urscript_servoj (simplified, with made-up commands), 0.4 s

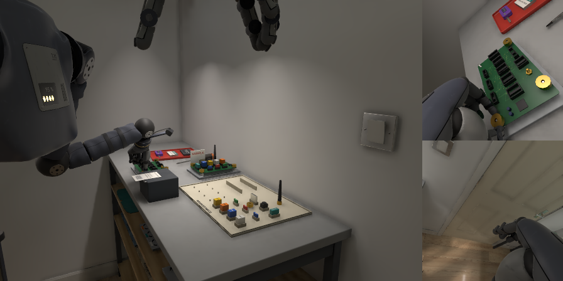R joints 118 73 -77 131 91 -95 58, 401 -270 453, 0 0 -100, 100 0 0, 96, tips 15 -12 123, 21 106 124, 4 106 125, -13 107 122, -28 104 102. L joints -24 13 42 119 -11 -101 75, 185 567 41, 0 0 -100, 40 -91 0, 9, tips 14 -29 124, 16 -61 124, 6 -44 70, -10 -40 62, -21 -40 56. Torso joints 819. Base. Camera 390 -574 414, 6 97 -21, 100 -6 0
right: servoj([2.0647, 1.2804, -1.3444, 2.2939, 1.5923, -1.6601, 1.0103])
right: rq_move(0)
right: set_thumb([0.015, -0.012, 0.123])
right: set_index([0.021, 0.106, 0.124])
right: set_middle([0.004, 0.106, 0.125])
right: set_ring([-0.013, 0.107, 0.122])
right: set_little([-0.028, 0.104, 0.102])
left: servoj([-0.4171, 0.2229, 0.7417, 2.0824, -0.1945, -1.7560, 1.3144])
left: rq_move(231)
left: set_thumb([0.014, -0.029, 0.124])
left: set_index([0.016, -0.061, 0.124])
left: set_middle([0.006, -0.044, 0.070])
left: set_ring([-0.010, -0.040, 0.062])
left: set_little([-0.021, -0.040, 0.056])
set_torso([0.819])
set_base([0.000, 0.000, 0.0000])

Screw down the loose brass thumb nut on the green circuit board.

right: servoj([2.0618, 1.2785, -1.3468, 2.2931, 1.5886, -1.6576, 1.0109])
left: servoj([-0.8262, 0.3146, 0.7937, 2.1350, 0.2801, -1.1393, 0.8242])
left: rq_move(255)
left: set_thumb([0.016, -0.040, 0.121])
left: set_index([0.017, -0.053, 0.122])
left: set_middle([0.007, -0.044, 0.065])
left: set_ring([-0.010, -0.041, 0.058])
left: set_little([-0.021, -0.040, 0.053])
set_base([0.000, 0.000, 0.0003])
